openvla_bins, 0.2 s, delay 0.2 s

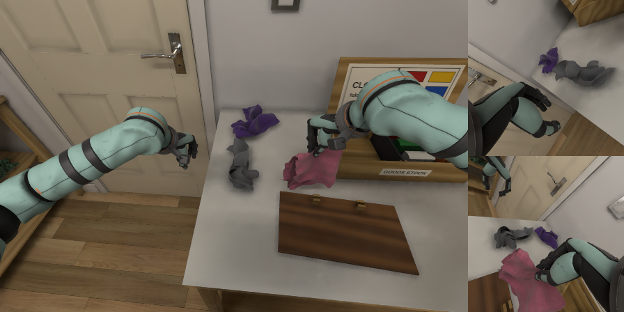R 182 -15 501, 1 69 73, -36 -67 64, 0, tips 12 29 105, 18 39 105, 3 39 106. L -124 11 597, 1 69 73, -32 69 -65, 30, tips 13 -18 104, 18 -60 105, 3 -61 105. Base. Head 5 38. Camera 562, -1 -68 -73

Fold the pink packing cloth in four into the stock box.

128 129 126 129 128 128 0 128 128 128 128 128 128 128 128 128 128 129 126 128 128 128 95 128 128 128 128 128 128 128 128 128 134 126 128 128 128
